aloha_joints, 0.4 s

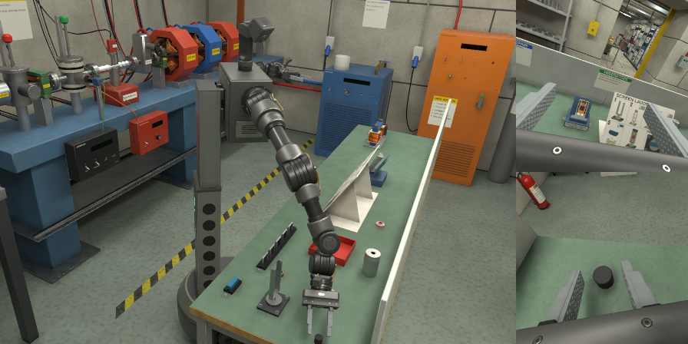R joints 27 75 -98 51 -32 -29 12, 132 -925 35, -24 -76 -61, -95 30 0, 47. L joints 0 55 42 120 -61 20 -96, 473 415 484, 72 -69 -7, -68 -72 14, 110. Torso joints 851. Base. Camera -287 -1776 1009, 21 88 -44, 98 -21 5
[0.005, 0.966, 0.737, 2.102, -1.056, 0.344, -1.684, 1.00, 0.479, 1.302, -1.707, 0.888, -0.552, -0.498, 0.203, 0.43, 0.851, 0.000, 0.000, 0.000]

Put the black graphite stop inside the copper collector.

[0.005, 0.966, 0.738, 2.103, -1.056, 0.343, -1.683, 1.00, 0.467, 1.279, -1.710, 0.837, -0.538, -0.473, 0.195, 0.43, 0.851, 0.000, 0.000, 0.000]
